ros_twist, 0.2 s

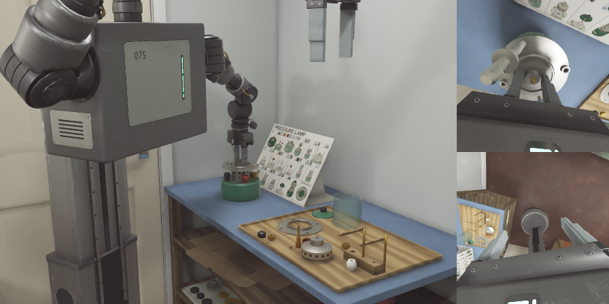R 555 -102 607, 0 0 -100, 0 -100 0, 110. L -143 802 142, 0 0 -100, 92 -38 0, 35. Base. Camera 832 -853 639, -51 83 -23, 85 52 -2

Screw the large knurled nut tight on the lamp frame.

right_twist: {linear: {x: 0.000, y: 0.000, z: 0.000}, angular: {x: 0.00, y: 0.00, z: 0.00}}
right_gripper: {position: 0.110}
left_twist: {linear: {x: -0.005, y: -0.001, z: 0.004}, angular: {x: 0.01, y: -0.01, z: 1.92}}
left_gripper: {position: 0.041}
cmd_vel: {linear: {x: 0.000, y: 0.000}, angular: {z: 0.00}}
